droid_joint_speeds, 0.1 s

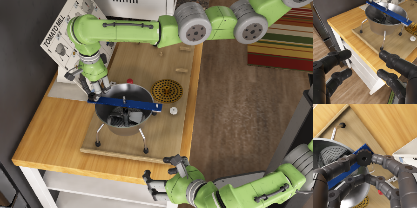R joints 0 44 39 17 44 -125 102, 678 -194 174, 0 0 -100, 53 -85 0, 21, tips 19 -19 146, 18 18 146, -18 6 142, -18 -6 142. L joints 23 -13 56 77 103 -129 73, 535 167 222, 38 -72 -58, -88 -47 0, 44, tips 18 30 146, 18 -30 146, -18 -30 146, -18 30 146. Torso joints 834. Base. Camera 629 595 1003, -12 -64 -76, -98 19 0

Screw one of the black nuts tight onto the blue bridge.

[-0.07, -0.18, 0.09, 0.06, -0.05, 0.08, 1.95, 0.95, 0.000, 0.000, 0.000, 0.000, 0.000, 0.000, 0.000, 0.000, 0.000, 0.000, 0.000, 0.000, 0.00, -0.01, -0.11, 0.02, -0.08, 0.09, -0.15, 0.65, 0.000, 0.000, 0.000, 0.000, 0.000, 0.000, 0.000, 0.000, 0.000, 0.000, 0.000, 0.000, 0.047, 0.000, 0.000, 0.00]
